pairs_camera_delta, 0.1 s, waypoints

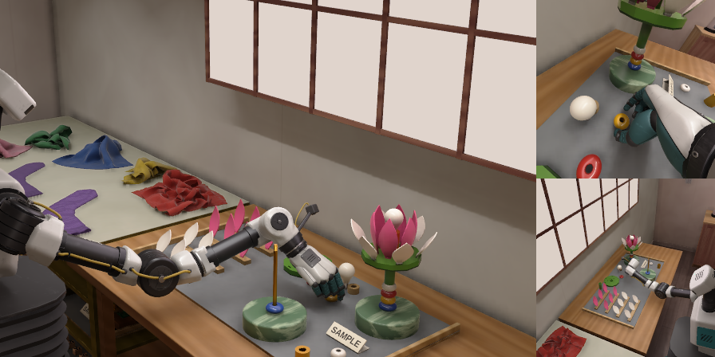R 155 278 1883, 30 78 55, 65 26 -72, 26, tips 15 18 124, 15 75 125, 6 44 74, -10 40 66, -21 38 59. Base. Camera 915, 1 -94 -33

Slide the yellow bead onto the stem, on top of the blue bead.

position x=+0 y=+5 z=+3 grip=-4 thumb thumb_x=+0 thumb_y=+3 thumb_z=+0 index index_x=+0 index_y=-3 index_z=+0 middle middle_x=+0 middle_y=+0 middle_z=+0 ring ring_x=+0 ring_y=+0 ring_z=+0 little little_x=+1 little_y=+0 little_z=+0
